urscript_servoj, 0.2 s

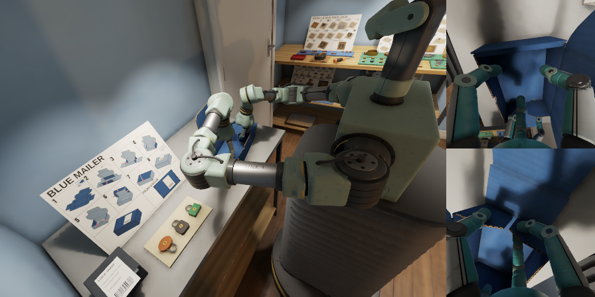R joints 64 28 -60 106 109 -132 -67, 526 -120 44, 22 4 -98, -98 -1 -22, 36, tips 0 -63 146, 8 -4 143, -5 -3 141. L joints 85 21 -79 98 121 -118 -31, 513 53 95, 9 -4 -100, 83 55 6, 74, tips 0 45 147, 38 -22 147, -39 -22 147. Torso joints 340. Base. Camera 94 582 677, 48 -59 -65, -84 -53 -13
servoj([1.1233, 0.4832, -1.0485, 1.8542, 1.8959, -2.3059, -1.1719]) # right
rq_move(190) # right
set_thumb([0.000, -0.063, 0.146]) # right
set_index([0.008, -0.004, 0.143]) # right
set_middle([-0.005, -0.003, 0.141]) # right
servoj([1.4835, 0.3689, -1.3866, 1.7094, 2.1193, -2.0611, -0.5433]) # left
rq_move(123) # left
set_thumb([0.000, 0.045, 0.147]) # left
set_index([0.038, -0.022, 0.147]) # left
set_middle([-0.039, -0.022, 0.147]) # left
set_torso([0.340])
set_base([0.000, 0.000, 0.0000])

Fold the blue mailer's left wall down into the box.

servoj([1.1139, 0.4646, -1.0366, 1.8535, 1.9076, -2.3361, -1.3616]) # right
rq_move(194) # right
set_thumb([0.000, -0.063, 0.147]) # right
set_index([-0.004, -0.002, 0.137]) # right
set_middle([0.006, -0.004, 0.135]) # right
servoj([1.4033, 0.3417, -1.3976, 1.6098, 2.0792, -2.0166, -0.5478]) # left
set_index([0.039, -0.022, 0.147]) # left
set_base([0.000, 0.000, 0.0001])
